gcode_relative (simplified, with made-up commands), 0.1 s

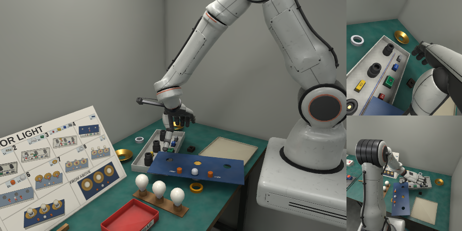R 565 -116 91, 1 0 -100, 17 -99 0, 136, tips 20 -51 151, 30 183 148, 6 182 151, -19 176 149, -47 171 127. Base. Camera 151 775 594, 39 -84 -37, -91 -41 -1

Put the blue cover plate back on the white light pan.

M100 (index) 0.1 -0.3 1.7
M100 (middle) 0.4 -1.9 2.7
M100 (little) -0.1 3.1 -2.5
